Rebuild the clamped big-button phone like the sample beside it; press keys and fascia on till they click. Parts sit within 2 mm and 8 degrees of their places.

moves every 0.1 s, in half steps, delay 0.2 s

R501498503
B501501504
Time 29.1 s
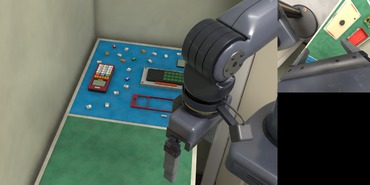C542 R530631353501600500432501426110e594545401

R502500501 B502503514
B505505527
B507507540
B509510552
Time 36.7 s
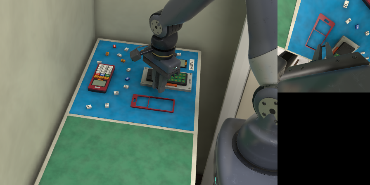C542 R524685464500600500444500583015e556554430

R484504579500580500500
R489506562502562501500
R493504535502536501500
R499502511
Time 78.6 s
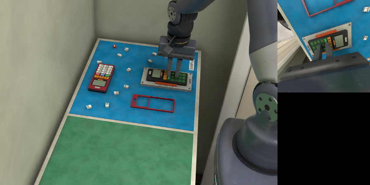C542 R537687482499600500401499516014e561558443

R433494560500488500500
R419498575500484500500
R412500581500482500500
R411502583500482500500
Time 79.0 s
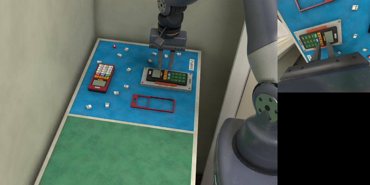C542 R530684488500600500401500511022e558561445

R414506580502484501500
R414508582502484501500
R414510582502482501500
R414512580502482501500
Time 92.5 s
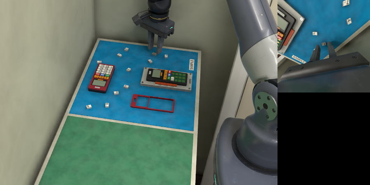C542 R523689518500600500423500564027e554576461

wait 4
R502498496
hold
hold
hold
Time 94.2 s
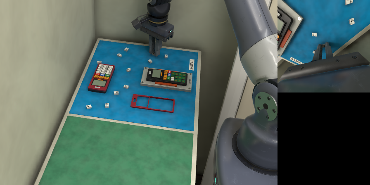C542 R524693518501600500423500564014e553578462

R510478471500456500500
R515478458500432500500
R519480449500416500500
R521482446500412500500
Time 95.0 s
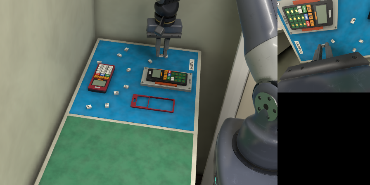C542 R529685504500600501401500489014e558566452

R521496446500410500500
R521498446501408498500
R520502447501412498500
R516506454500426500500
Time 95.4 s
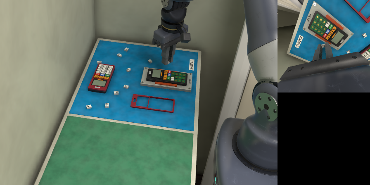C542 R533683492500600500430500428014e561560445

R514508464498442499500
R507506481498466499500
R503502495500488500500
hold
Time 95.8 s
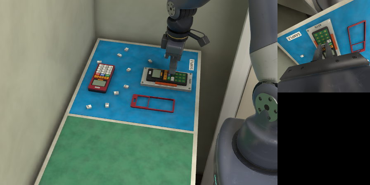C542 R537684482500600500479500402014e562557441

hold
R500506500500502500500
R500514500
R500514500500502500500
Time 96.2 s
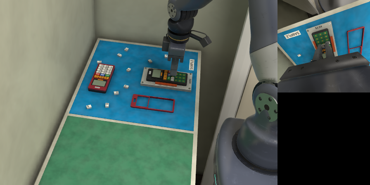C542 R537685482500600500485500401014e562556441

R500508500500502500505
hold
hold
hold
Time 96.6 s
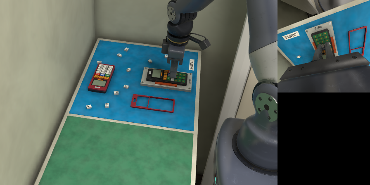C542 R537687482500600500484500401015e561558442

hold
R502492501
R503488504
R503494513
R503504520
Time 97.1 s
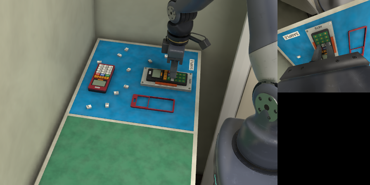C542 R537686482500600500483500401019e561558442

R503516515
R502524505
R500520500
hold
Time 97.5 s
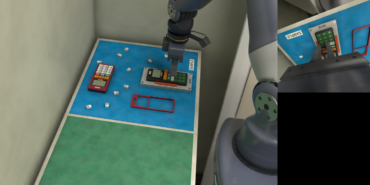C542 R538688485500600500483500401019e562559444

hold
hold
R500500500
R498484499501504498508
R483476494501524498500
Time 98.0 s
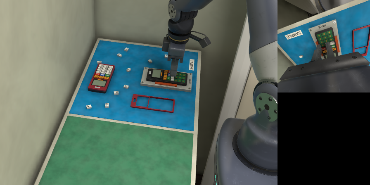C542 R538688485500600500483500401019e562559445

R466476487502546501500
R449486481502568501500
R438492477500586500500
R433496477499592502500
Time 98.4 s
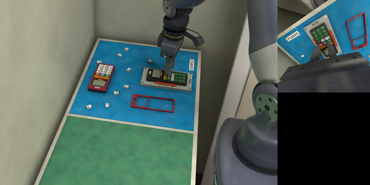C542 R533684483500600500460500408027e561557441

R433500477499592502500
R434506475499594502500
R434510475499594502500
R432514474499596502500
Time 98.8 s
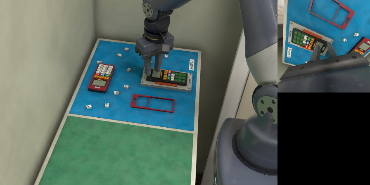C542 R520683479500600500416500446027e554559439

R436518476500592500500
R445522481500578500500
R458520485501560503500
R477512493501534503500
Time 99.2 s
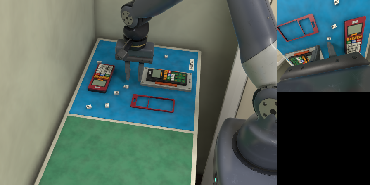C542 R506686474501600500401501513027e545563437

hold
hold
hold
hold
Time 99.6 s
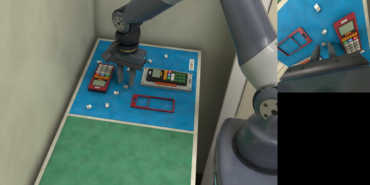C542 R499689472500600500409500541027e541565437

hold
R503500499
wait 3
R502512501
R502522501500500500494
R502518501
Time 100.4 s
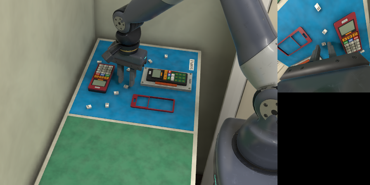C542 R500689472500600500408500540027e541565438

R500508500500502500489
hold
R501498498
R503490499
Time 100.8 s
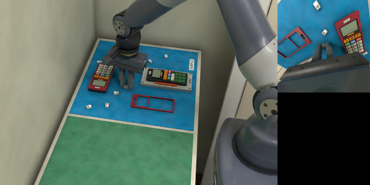C542 R500693472500600500408500540017e540567439

R504478500500496500497
R517468506500476500500
R534466513500452500500
R554466518500430500500
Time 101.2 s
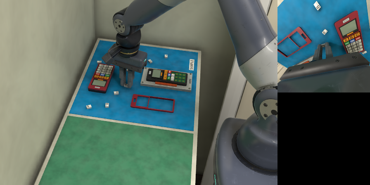C542 R500691472500600500408500540014e541566438

R565470522500414500500
R570474525500406500500
R569482524501406498500
R569488524501404498500
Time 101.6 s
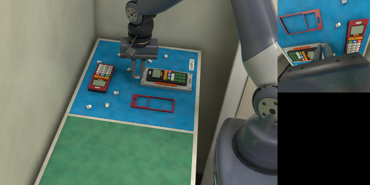C542 R508685475500600500400500501014e549560437

R569494524501406498500
R570502525501404498500
R566508525501406498500
R557516520500422500500
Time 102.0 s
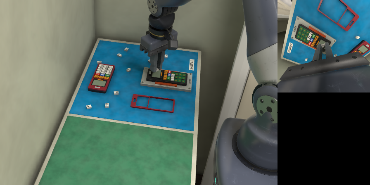C542 R525681481500600500428500430014e558557439

R544520516500438500500
R525514508501464498500
R508504502
hold
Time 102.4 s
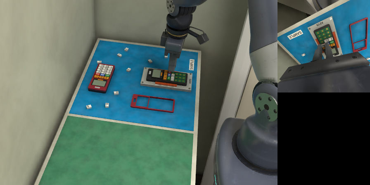C542 R537684486499600500479500402014e563557443

hold
hold
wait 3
R498500499
hold
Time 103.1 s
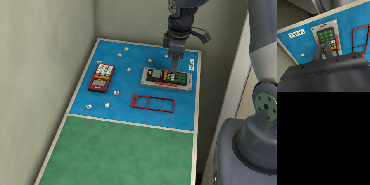C542 R538685486500600500484500401014e563558443

hold
hold
R501506498
R500514500
R500514500
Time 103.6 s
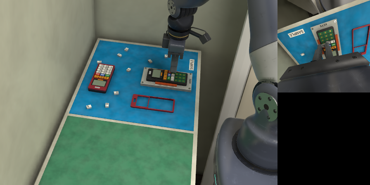C542 R538685486500600500484500401014e562558443

R500508500500500500505
hold
R500498500
R500492500
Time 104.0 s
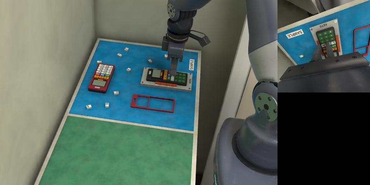C542 R538687486500600500484500401019e561559445

R501488503
R504494513
R505504521
R504518513
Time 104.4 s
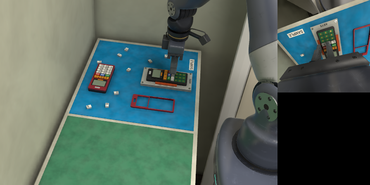C542 R538686487500600500484500401019e562558444

R503524504
R503520499
hold
hold
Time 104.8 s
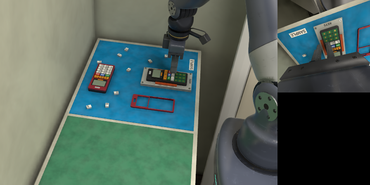C542 R538688489500600500484500401019e562560447

R503500499
R498484504501502498508
R479478519501506498500
R456484538502510501500
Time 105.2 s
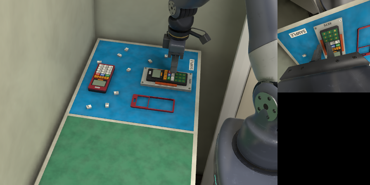C542 R538687489500600499484499401019e562560446

R433494556500514500500
R421498567500518500500
R413504575500522500500
R412506576502522501500
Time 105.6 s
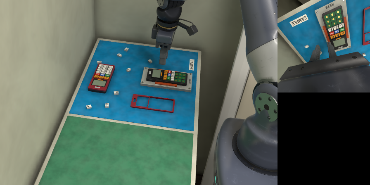C542 R530684497500600500477500403027e558563449

R413510575502520501500
R415514574502520501500
R428518562500518500500
R445516546501514503500
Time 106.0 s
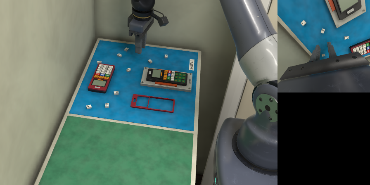C542 R508686515501600500460500408027e548576458

R471508526
R492502507502502501500
hold
R503498499
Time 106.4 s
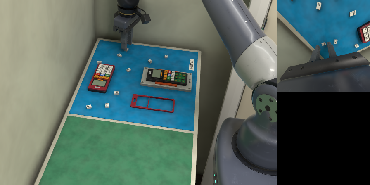C542 R498690524500600500453500412027e541589464

R503500499
R501510498
R501520498500500500494
R501516498
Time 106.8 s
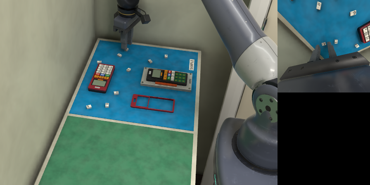C542 R498690524500600500453500412027e541589464

R501506498
hold
R503500499
R503498499500500500491
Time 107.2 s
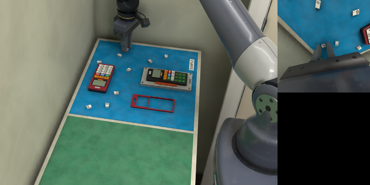C542 R498693524500600500453500412021e541591464

hold
hold
R500488500500500500497
R503478495
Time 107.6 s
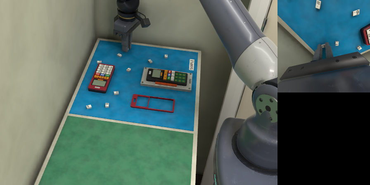C542 R498693524500600500453500412014e541591465

R518474478502496501500
R538474456502490501500
R557476437500486500500
R569478423498484499500
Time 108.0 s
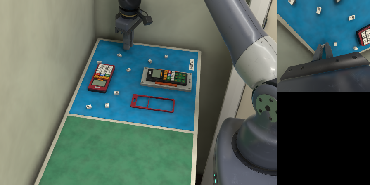C542 R500690522500600500454500411014e542587463

R573480418498484499500
R574484416500484500500
R574488416500482500500
R575492415498482499500
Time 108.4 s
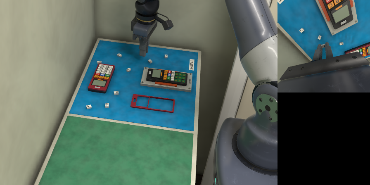C542 R513685507500600500464500407014e550571454

R575496415498484499500
R572502420500484500500
R562506431500486500500
R548508446498490499500
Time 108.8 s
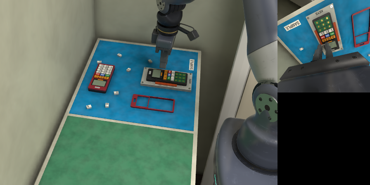C542 R529683489500600500476500403014e559559444

R526506471498494499500
hold
hold
hold
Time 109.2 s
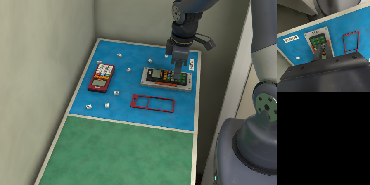C542 R540685478499600500484500401014e564555438

R501508498
R503516499
R503514499
R500506500500502500505
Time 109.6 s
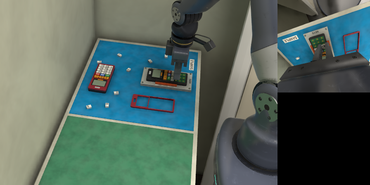C542 R540686477500600500484500401014e563555439

R500502500
hold
hold
hold
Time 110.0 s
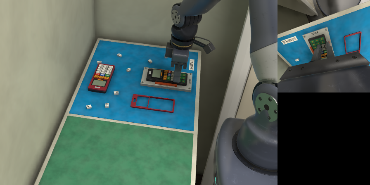C542 R540687478500600500483500401019e563556440

R500494500
R501488503
R503494513
R503504521
R501516516
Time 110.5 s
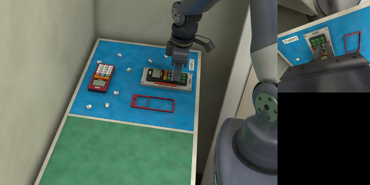C542 R540686478500600500483500401019e563556440

R502524505
R502522501
R502520501501500498500
hold
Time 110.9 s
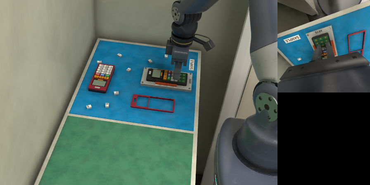C542 R540687481499600499484499401019e563557442

hold
R502502501
R497486501
R473480509501496498500
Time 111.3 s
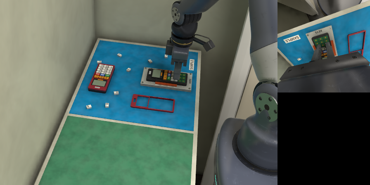C542 R540688481500600500484499401019e563557442

R443482520502494501500
R413492530500492500500
R396496537500490500500
R388498539500488500500
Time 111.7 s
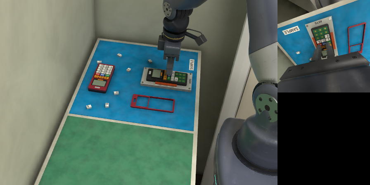C542 R534685483500600500486500401019e561557441

R388500539500488500500
R388504539502488501500
R388508539501488503500
R388510539499488502500
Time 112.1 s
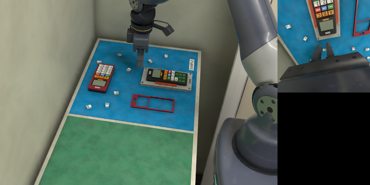C542 R507685493501600500495500400019e548566446

R393512538500490500500
R409514532502490501500
R431512525501492503500
R461506514
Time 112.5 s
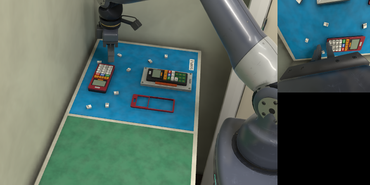C542 R484687501501600499504499400019e535580451

R489502504
R500498500
hold
hold
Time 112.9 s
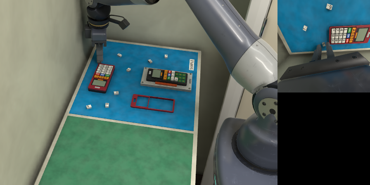C542 R476689503500600499506499400019e530589453

hold
hold
R503498499
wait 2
R504512497
R504526497500500500497
R503522499
R502516501502500501492
